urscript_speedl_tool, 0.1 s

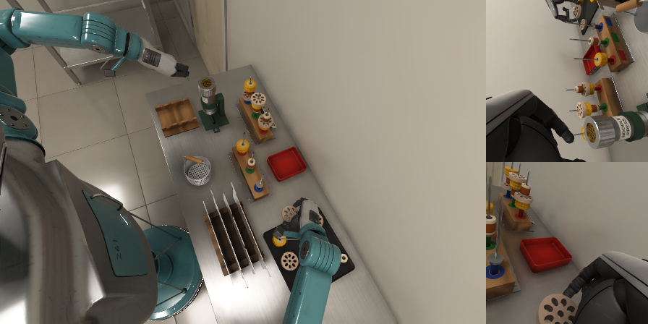R 184 720 156, -26 95 17, 53 0 85, 33, tips 16 12 125, 15 77 125, 6 44 69. L -164 550 551, 32 74 59, -88 1 47, 14, tips 15 -26 125, 16 -67 126, 6 -44 74. Base. Camera 822, 4 91 41, 100 -5 0

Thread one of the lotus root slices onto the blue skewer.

speedl(in_tool([0.173, 0.042, -0.120, 0.00, 0.00, 0.00]), a=5) # right
rq_move(207) # right
set_thumb([0.000, 0.000, 0.000]) # right
set_index([0.000, 0.000, 0.000]) # right
set_middle([0.000, 0.000, 0.000]) # right
speedl(in_tool([0.000, 0.000, 0.000, 0.00, 0.00, 0.00]), a=5) # left
rq_move(217) # left
set_thumb([0.000, 0.000, 0.000]) # left
set_index([0.000, 0.000, 0.000]) # left
set_middle([0.000, 0.000, 0.000]) # left
set_base([0.000, 0.000, 0.00])
